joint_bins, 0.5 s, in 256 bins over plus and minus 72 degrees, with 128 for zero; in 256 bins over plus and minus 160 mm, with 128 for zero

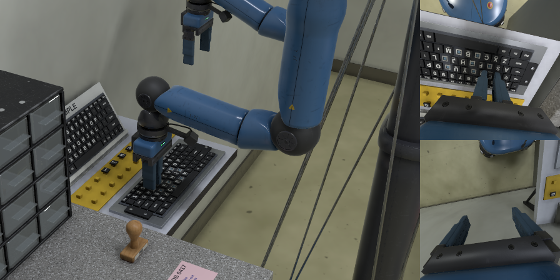R joints 6 14 97 0 -111 -6, 511 -260 146, 0 0 -100, 0 100 0, 94. L joints -2 -7 101 0 -95 2, 396 204 36, 0 0 -100, 0 100 0, 16. Torso joints 831. Base. Camera -233 1360 952, 33 -79 -52, -91 -42 5

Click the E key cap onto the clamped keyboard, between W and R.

128 128 128 128 128 128 255 128 128 125 128 131 128 84 128 128 128 128
